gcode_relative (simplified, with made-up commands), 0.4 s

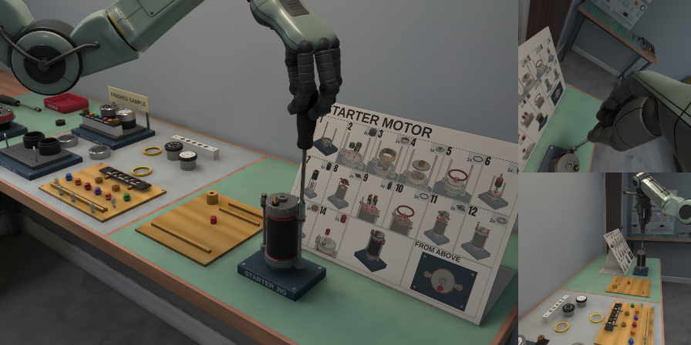R 747 104 330, 1 2 -100, 71 -70 -1, 18, tips 19 47 149, 29 81 152, 4 88 150, -16 64 143. Base. Camera 764 -689 580, -10 90 -42, 99 11 -1

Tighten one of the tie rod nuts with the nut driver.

G91 G1 X1.9 Y-0.8 Z-0.3 A-0.1 B0.2 C-7.2 S3.2
